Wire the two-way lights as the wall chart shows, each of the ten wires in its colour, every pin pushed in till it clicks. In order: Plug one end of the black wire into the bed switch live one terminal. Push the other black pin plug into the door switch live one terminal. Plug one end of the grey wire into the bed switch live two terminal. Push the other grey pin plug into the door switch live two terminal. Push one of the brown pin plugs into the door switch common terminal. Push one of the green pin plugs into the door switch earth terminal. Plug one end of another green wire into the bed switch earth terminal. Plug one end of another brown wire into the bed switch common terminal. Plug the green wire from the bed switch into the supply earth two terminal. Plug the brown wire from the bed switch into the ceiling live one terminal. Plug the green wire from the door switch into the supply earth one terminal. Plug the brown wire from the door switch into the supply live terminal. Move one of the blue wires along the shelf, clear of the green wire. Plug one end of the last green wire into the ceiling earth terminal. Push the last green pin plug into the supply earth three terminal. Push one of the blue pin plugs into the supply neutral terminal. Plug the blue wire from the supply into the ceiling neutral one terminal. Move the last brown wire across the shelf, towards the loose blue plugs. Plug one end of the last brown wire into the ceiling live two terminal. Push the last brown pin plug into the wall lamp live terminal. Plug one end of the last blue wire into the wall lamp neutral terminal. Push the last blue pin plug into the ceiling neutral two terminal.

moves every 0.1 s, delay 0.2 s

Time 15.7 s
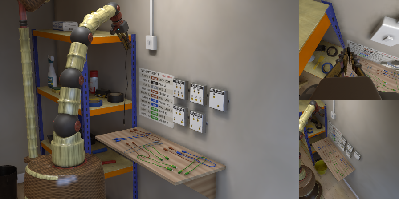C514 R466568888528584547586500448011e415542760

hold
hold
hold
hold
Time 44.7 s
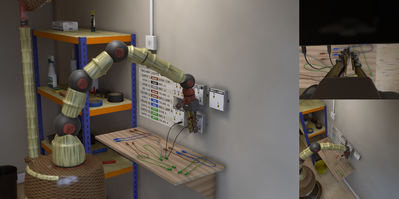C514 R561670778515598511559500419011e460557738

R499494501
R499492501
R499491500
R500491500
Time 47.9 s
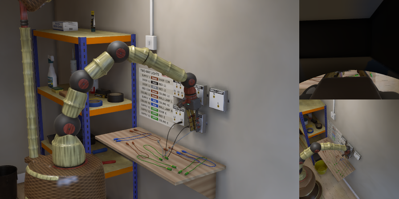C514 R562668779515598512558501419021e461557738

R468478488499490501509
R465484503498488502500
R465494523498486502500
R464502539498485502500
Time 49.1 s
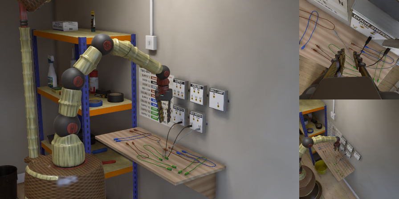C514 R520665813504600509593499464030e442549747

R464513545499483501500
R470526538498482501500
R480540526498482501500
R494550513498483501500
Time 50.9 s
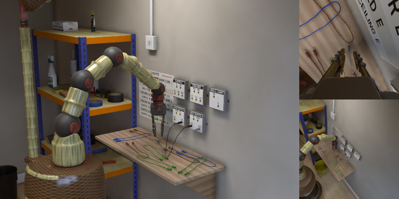C514 R513695839500600503599500512030e452568772

hold
R499506499500499500488
R499514498
R499522497500499500500
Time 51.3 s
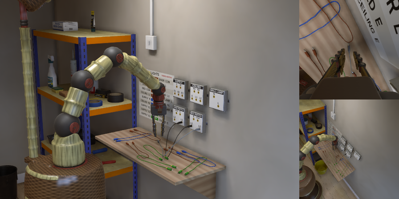C514 R513695838500600503599500512030e452568772

R500524497
R500520497
R500512498
R500504499
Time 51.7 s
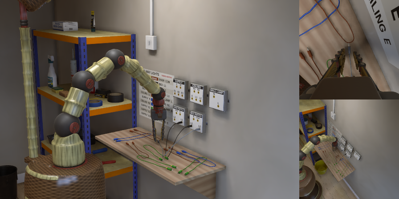C514 R513704838499600503599500513029e454572774

hold
R499501499500500500483
hold
hold
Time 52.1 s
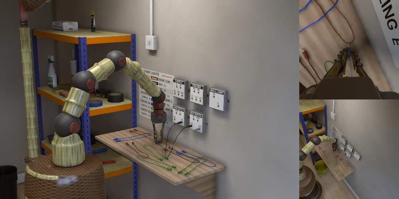C514 R513707838500600503599500513018e455574774

hold
hold
hold
hold
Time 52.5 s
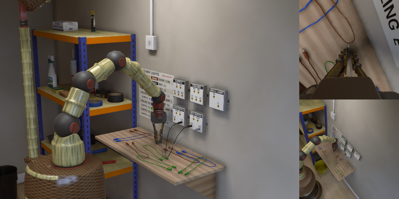C514 R513707838499600503599500513011e455574775

hold
R500493498
R499486498
R494476504
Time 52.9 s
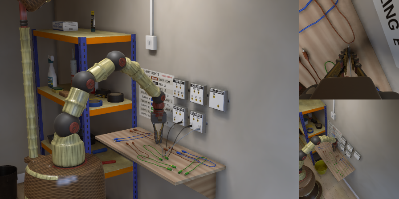C514 R513707837499600503599500513010e455574775

R488469509500501500500
R487466511501506500500
R490465510502512500500
R495459505503519500500
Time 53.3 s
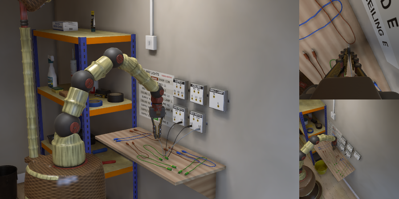C514 R510697840500600503599500512010e452569773

R499452500504525500500
R503451491505529500500
R507454483505531500500
R513461473505532499500
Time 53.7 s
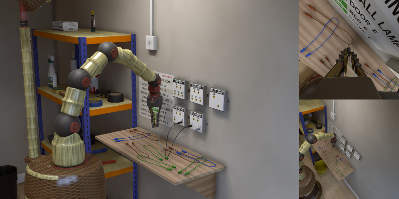C514 R508680842502600508598499481010e446561768

R517469465504531498500
R520478460503529498500
R521485461503527497500
R524500474502521498500
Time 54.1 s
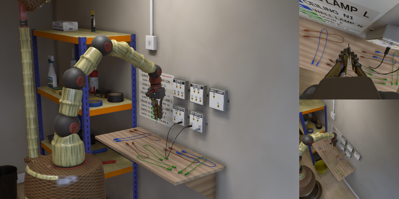C514 R514665830509599512579500439010e440552756

R525513489501514498500
R519519500500507499500
R511514504
R503505502
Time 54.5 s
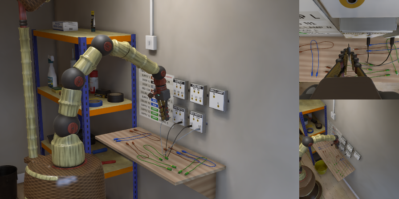C514 R525667821515598512560501420010e441551751

R499500499
hold
hold
hold
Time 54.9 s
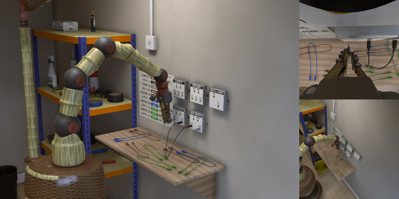C514 R527670822515598512559500419010e444553753

R502499502
R504499503500501500500
R504499503
R503499502
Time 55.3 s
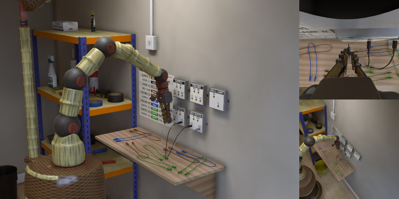C514 R527670823515598512559500419010e444553754

R502498502
R502498502
R502497501
R501496500
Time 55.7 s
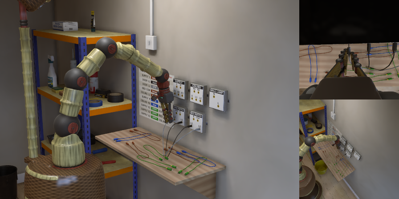C514 R529670824515598511558500419010e446554755

R500495500
R500493500
R500492500
R500492500
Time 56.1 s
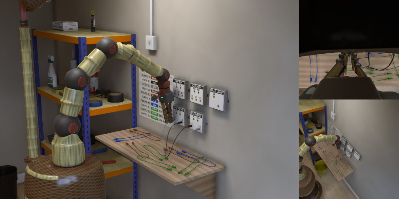C514 R529670824515598511559500419010e446555755

R501491500
Re501496502
R501494500
R502498501
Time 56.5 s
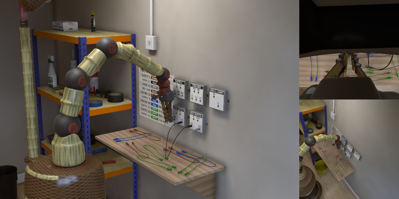C514 R529669824514598511559500419011e446554755

R503499502
R504499502500500499500
R504499502
R505499503
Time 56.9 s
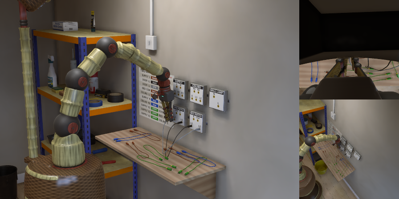C514 R530668825515598511559500419011e446554755

R507499504
R508499504
R508499505
R507499505
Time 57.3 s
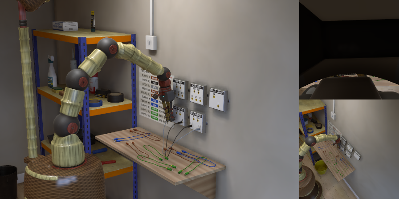C514 R531668825515598510559500419011e448555757

hold
R507498504
R504499502
R500499500
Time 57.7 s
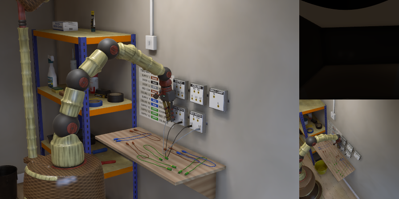C514 R531668825514599510559500419011e449556758

R500499499
hold
hold
R500498499501500499510
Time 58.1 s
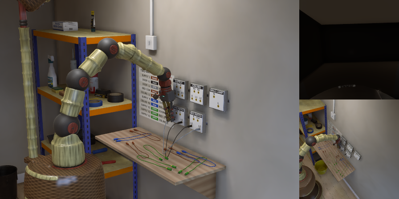C514 R531669825515598511559500419011e448555757

hold
hold
hold
hold
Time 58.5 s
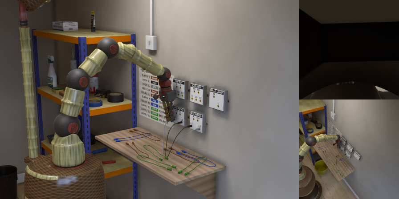C514 R531669825515598511559500419011e448555756

R499499499
hold
hold
R496495498
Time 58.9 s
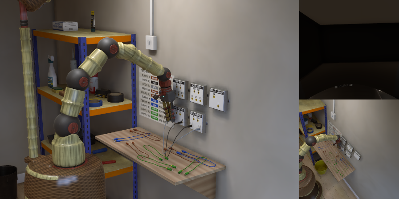C514 R531669825515598511559500419021e447555756

R493491495
R485485490500496500500
R476480484499491501500
R471480488499485501509
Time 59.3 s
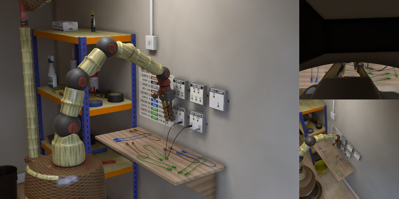C514 R530667824516598512559500419021e446554755

R470486501498481501500
R471498519498478502500
R474507535497477502500
R475513545497476502500
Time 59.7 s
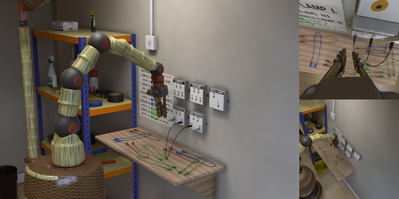C514 R518660822512598513576499435021e438548749

R474514548498475502500
R473513548499475501500
R472512547498475501500
R472513547498475500500
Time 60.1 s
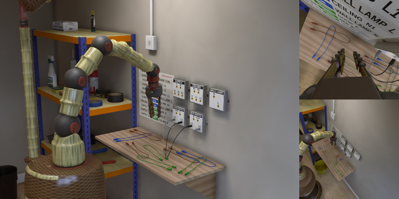C514 R507666841504599512594500467030e439552759

R473514548499475500500
R474513548499475500500
R474513548498475500500
R474513548498475500500
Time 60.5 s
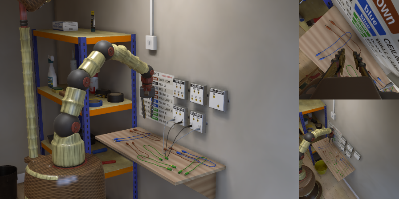C514 R495672862500600509600499503030e440560773

R474514547499475500500
R475515545499475499500
R477518542499475499500
R482524533499476499500
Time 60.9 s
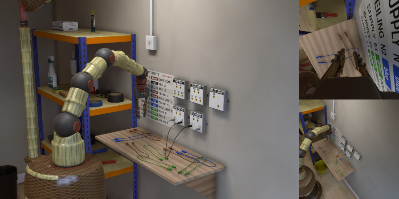C514 R484679883498600505592500540030e439572789

R489531521499478499500
R495529509500482499500
R499520502501488499500
R500509498501494500500
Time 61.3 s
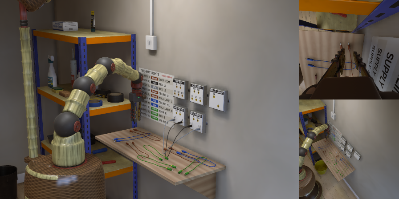C514 R477691896498600501573501568030e438586802

R500503497
hold
R500499499
hold
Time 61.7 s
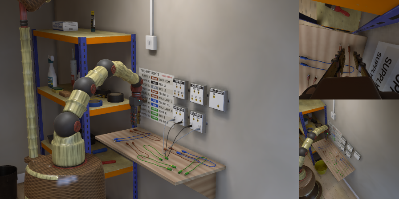C514 R477695896498600501567500574030e438589804

R500502498500500500488
R502508497
R503517496
R503524496
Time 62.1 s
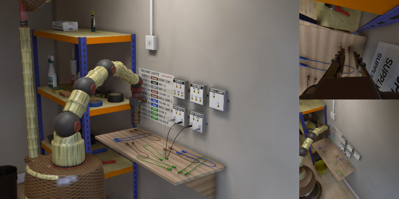C514 R477697896498600501567500574030e438589804

R502523496
R501515497501500499500
R501507498
hold
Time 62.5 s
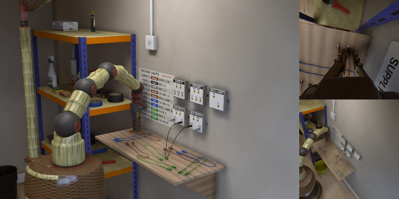C514 R478706895498600501567501574018e440593805

R500501498
hold
R500501498500500500483
hold
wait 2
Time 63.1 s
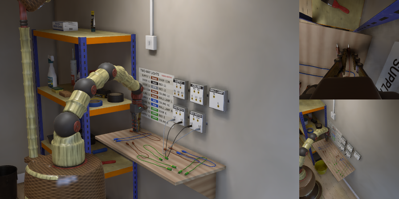C514 R478707895499600502567500574018e440594806

hold
hold
hold
hold
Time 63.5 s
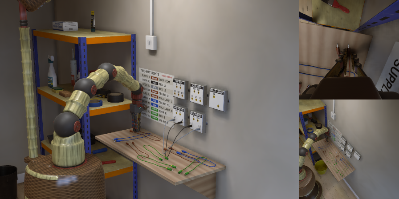C514 R478707895499600501567500574011e440594806

hold
hold
hold
hold
R501493497
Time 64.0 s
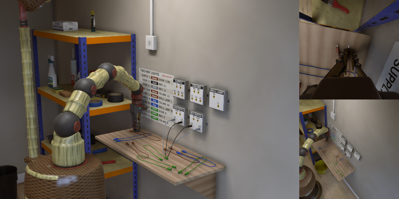C514 R478708895499600502567500574010e440594806

R502485495500501501500
R506472489501506501500
R510464481501511501500
R515460471501518501500
R518461465502524502500
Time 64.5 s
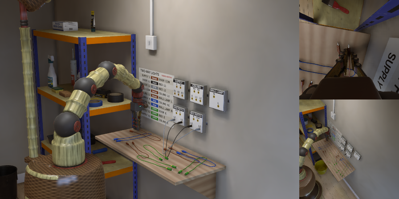C514 R479703894498600502570500572010e440590803

R520462462502526502500
R520463461502527502500
R521465460501527501500
R522466459502527501500
